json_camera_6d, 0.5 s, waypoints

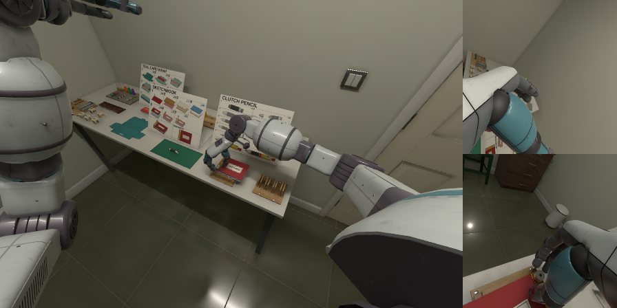R -67 58 877, 0 69 72, -98 15 -15, 32, tips 21 30 154, 34 81 155, 9 83 155. L -276 -356 424, 59 -33 74, 79 41 -45, 119, tips 21 14 152, 30 -130 154, 6 -130 154. Base. Head -22 46. Camera 749, 0 -69 -72
{"right": {"position": [-0.067, 0.058, 0.877], "rotation": [0.209, 0.704, -0.679, -0.978, 0.151, -0.145], "gripper": 0.032, "thumb": [0.021, 0.030, 0.154], "index": [0.034, 0.081, 0.155], "middle": [0.009, 0.083, 0.155]}, "left": {"position": [-0.276, -0.356, 0.424], "rotation": [0.152, -0.852, -0.500, 0.794, 0.407, -0.451], "gripper": 0.119, "thumb": [0.021, 0.014, 0.152], "index": [0.030, -0.130, 0.154], "middle": [0.006, -0.130, 0.154]}, "base": [0.000, 0.000, 0.000], "head": [-0.386, 0.803]}

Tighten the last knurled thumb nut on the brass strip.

{"right": {"position": [-0.067, 0.058, 0.877], "rotation": [0.210, 0.704, -0.678, -0.978, 0.152, -0.145], "gripper": 0.028, "thumb": [0.021, 0.033, 0.154], "index": [0.034, 0.081, 0.155], "middle": [0.009, 0.082, 0.155]}, "left": {"position": [-0.277, -0.356, 0.423], "rotation": [0.152, -0.852, -0.501, 0.794, 0.407, -0.451], "gripper": 0.119, "thumb": [0.021, 0.013, 0.152], "index": [0.030, -0.130, 0.154], "middle": [0.006, -0.130, 0.154]}, "base": [0.000, 0.000, 0.000], "head": [-0.388, 0.803]}
